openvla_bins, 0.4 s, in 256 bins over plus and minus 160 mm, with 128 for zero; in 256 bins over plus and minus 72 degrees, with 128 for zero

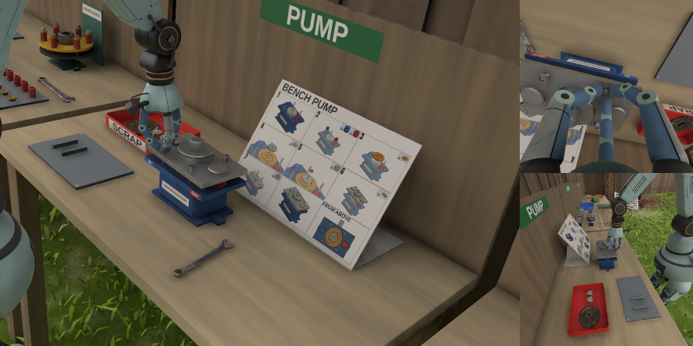R -218 -67 1350, -2 88 48, -43 -44 79, 14, tips 0 -15 147, 13 7 146, -13 8 146. Base. Camera 758, 12 -87 -48

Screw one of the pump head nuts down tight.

128 131 130 131 55 89 26 128 128 128 128 128 128 128 128 128 128 128 128
